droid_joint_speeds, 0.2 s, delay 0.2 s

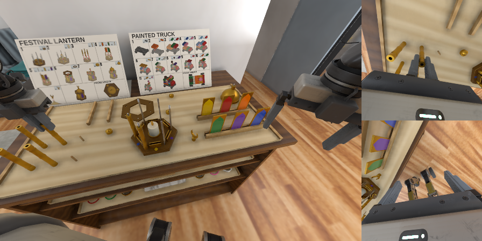R joints 112 55 -96 121 -73 94 -97, 359 -203 194, 0 0 -100, -31 -95 0, 110. L joints 113 101 -108 108 -93 96 -148, 303 502 109, 0 0 -100, 42 -91 0, 16. Torso joints 354. Base. Head 12 46. Camera 119 17 429, 68 14 -72, 21 -98 0

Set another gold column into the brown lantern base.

[0.00, 0.00, 0.00, 0.00, 0.00, 0.00, 0.00, 0.00, 0.11, -0.21, 0.38, -0.03, 0.21, 0.46, 0.19, 0.91, 0.000, 0.000, 0.000, 0.00, 0.00, 0.00]
